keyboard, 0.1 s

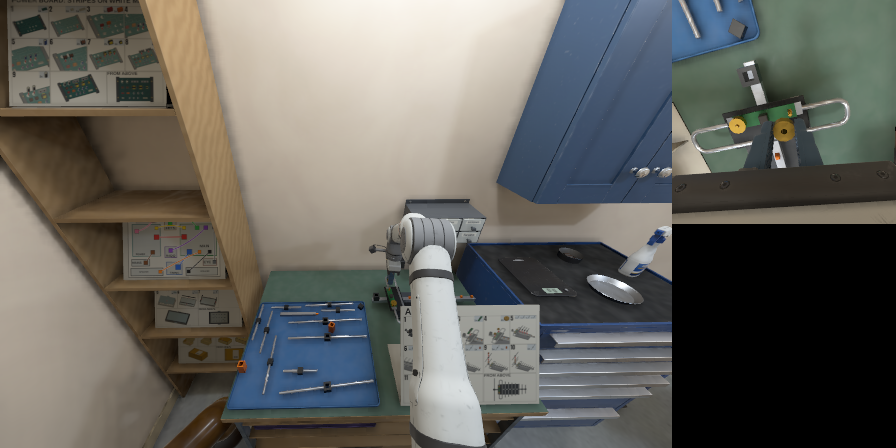R 230 687 701, 0 100 0, 13 0 99, 22. Base. Camera 1619, 0 51 86, 100 0 0

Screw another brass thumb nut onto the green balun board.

> d2 f8 w2 q3 x22
